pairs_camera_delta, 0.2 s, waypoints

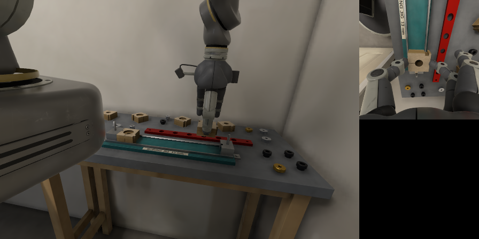R 83 7 486, -4 92 38, 19 -37 91, 49, tips 0 -38 175, 30 95 176, 0 35 178, -30 95 176. Base. Camera 268, 5 -94 -33

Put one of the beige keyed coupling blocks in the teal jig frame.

position x=+18 y=+14 z=-3 rotation rx=-0.2 ry=-0.5 rz=-0.6 grip=-15 thumb thumb_x=+0 thumb_y=+24 thumb_z=-7 index index_x=+0 index_y=+0 index_z=+0 middle middle_x=+0 middle_y=-34 middle_z=-12 ring ring_x=+0 ring_y=+0 ring_z=+0 | base forward=+0 left=+0 turn_left=+0.0
